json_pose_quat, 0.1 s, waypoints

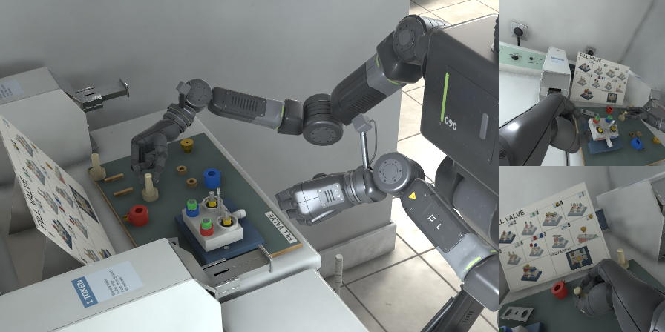R 574 -412 64, 36 75 -56, 90 -43 0, 4, tips 15 33 125, 16 61 126, 7 43 74, -10 40 66, -21 39 59. L 430 -43 214, 7 -81 -58, -100 -8 0, 6, tips 15 -31 124, 15 -63 126, 6 -43 74, -10 -40 66, -21 -39 59. Base. Camera 1008 991 1141, -35 -73 -59, -89 46 -3
{"right": {"position": [0.574, -0.412, 0.064], "rotation": [0.250, -0.745, -0.473, -0.398], "gripper": 0.004, "thumb": [0.015, 0.033, 0.125], "index": [0.016, 0.061, 0.126], "middle": [0.007, 0.043, 0.074], "ring": [-0.010, 0.040, 0.066], "little": [-0.021, 0.039, 0.059]}, "left": {"position": [0.430, -0.043, 0.214], "rotation": [0.311, 0.651, -0.603, 0.339], "gripper": 0.006, "thumb": [0.015, -0.031, 0.124], "index": [0.015, -0.063, 0.126], "middle": [0.006, -0.043, 0.074], "ring": [-0.010, -0.040, 0.066], "little": [-0.021, -0.039, 0.059]}, "base": [0.000, 0.000, 0.000]}

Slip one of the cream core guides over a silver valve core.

{"right": {"position": [0.574, -0.412, 0.080], "rotation": [0.253, -0.742, -0.479, -0.396], "gripper": 0.000, "thumb": [0.016, 0.043, 0.121], "index": [0.017, 0.053, 0.123], "middle": [0.007, 0.043, 0.071], "ring": [-0.010, 0.040, 0.062], "little": [-0.021, 0.039, 0.056]}, "left": {"rotation": [0.306, 0.655, -0.604, 0.336], "gripper": 0.007, "thumb": [0.016, -0.031, 0.124], "index": [0.016, -0.063, 0.126]}}
